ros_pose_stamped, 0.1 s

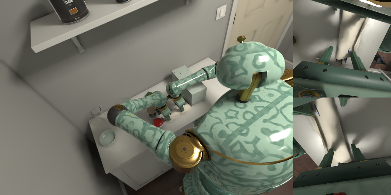R 435 -12 23, -1 -13 -99, 100 -7 -1, 56. L 435 97 23, -1 -13 -99, -100 6 0, 56. Base. Camera -72 360 936, 61 -20 -77, -52 -84 -19
right_pose: {position: {x: 0.4352, y: -0.0124, z: 0.0230}, orientation: {x: 0.730, y: 0.680, z: -0.050, w: 0.043}}
right_gripper: {position: 0.0557}
left_pose: {position: {x: 0.4349, y: 0.0969, z: 0.0226}, orientation: {x: 0.684, y: -0.727, z: 0.047, w: 0.048}}
left_gripper: {position: 0.0561}
base: {forward: 0.0000, left: 0.0000, turn_left: 0.000}

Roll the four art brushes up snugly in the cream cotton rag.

right_pose: {position: {x: 0.4346, y: -0.0123, z: 0.0175}, orientation: {x: 0.730, y: 0.680, z: -0.049, w: 0.044}}
left_pose: {position: {x: 0.4304, y: 0.0980, z: 0.0171}, orientation: {x: 0.684, y: -0.726, z: 0.047, w: 0.047}}
base: {forward: 0.0000, left: -0.0001, turn_left: 0.000}
